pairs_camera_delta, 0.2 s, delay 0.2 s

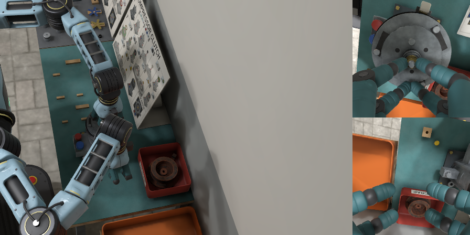R -185 153 1465, -14 55 82, -43 -78 45, 32, tips 19 -24 109, 19 24 109, -19 24 110, -19 -24 109. L -221 16 1594, -13 55 83, 84 -38 39, 8, tips 19 13 130, 19 -12 131, -19 -6 130, -19 5 130. Base. Camera 1553, 13 -55 -82

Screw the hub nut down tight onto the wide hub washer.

R: position x=+0 y=+0 z=+0 grip=+1 thumb thumb_x=+0 thumb_y=+0 thumb_z=+0 index index_x=+0 index_y=+0 index_z=+0 middle middle_x=+0 middle_y=+0 middle_z=+0 ring ring_x=+0 ring_y=-1 ring_z=+0 | L: position x=-18 y=-1 z=-2 rotation rx=-7.5 ry=+31.3 rz=+47.3 grip=-8 thumb thumb_x=+0 thumb_y=-13 thumb_z=-6 index index_x=+0 index_y=+23 index_z=-12 middle middle_x=+0 middle_y=+21 middle_z=-13 ring ring_x=+0 ring_y=-22 ring_z=-13 | base forward=+0 left=+0 turn_left=+0.0
